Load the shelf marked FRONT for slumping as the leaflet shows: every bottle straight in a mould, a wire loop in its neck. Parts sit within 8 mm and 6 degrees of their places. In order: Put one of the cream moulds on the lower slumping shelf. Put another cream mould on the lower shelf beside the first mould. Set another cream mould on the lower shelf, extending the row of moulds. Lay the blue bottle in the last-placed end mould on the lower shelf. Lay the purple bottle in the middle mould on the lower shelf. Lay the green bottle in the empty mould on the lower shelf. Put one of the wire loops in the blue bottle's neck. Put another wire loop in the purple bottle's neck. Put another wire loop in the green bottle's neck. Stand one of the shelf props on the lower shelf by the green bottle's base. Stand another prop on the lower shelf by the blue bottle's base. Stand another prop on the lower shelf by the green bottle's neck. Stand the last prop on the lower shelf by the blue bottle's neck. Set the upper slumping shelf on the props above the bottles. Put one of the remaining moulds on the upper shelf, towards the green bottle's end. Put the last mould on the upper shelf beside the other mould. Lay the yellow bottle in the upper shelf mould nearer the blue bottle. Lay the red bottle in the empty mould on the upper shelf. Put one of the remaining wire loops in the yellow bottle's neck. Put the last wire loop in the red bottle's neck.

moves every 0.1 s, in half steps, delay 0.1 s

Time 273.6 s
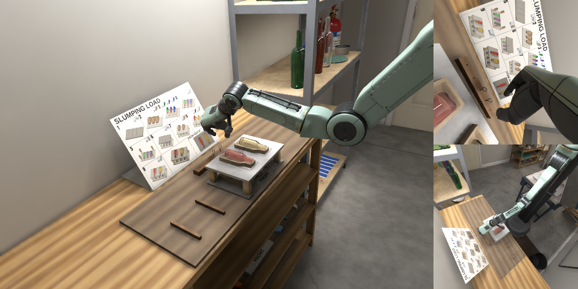C531 R487649518523587544411500545021t520528649i520584650m508552589r487549579e576607435

R488526525497524503500
R494522514499514501500
R499518504500506500500
R500512500500502500500
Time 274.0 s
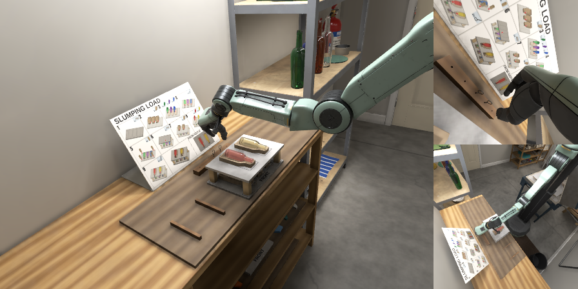C531 R485653523528588538420500560021t520528649i520584650m508552589r487549579e568599439

R499508499
hold
hold
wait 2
R500512497t500501500i500498500
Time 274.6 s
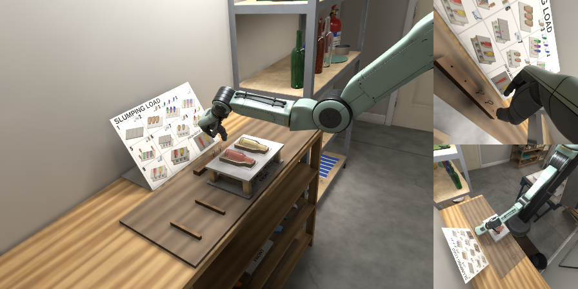C531 R486654523528588537420500560021t520528649i520584650m508552589r487549579e568599440

R500520497t500505500i500495500
R499522499t500508500i501492500
R496520499t500504500i501495500
R497520497t500504500i501495500
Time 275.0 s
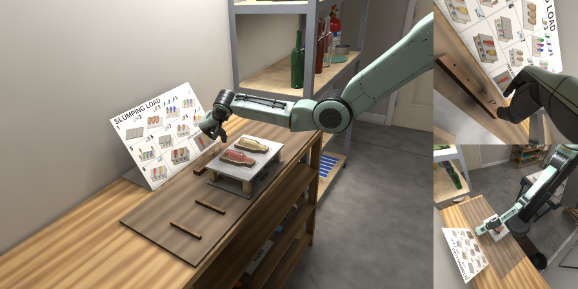C531 R486657523528588538420500560014t520533649i520580650m508552589r487549579e568599440

R499520496t500503500i500496500
R500522497t500504500
R499522499t500502499i500497499
R499520499t500507498i501492498m500500498r500500498
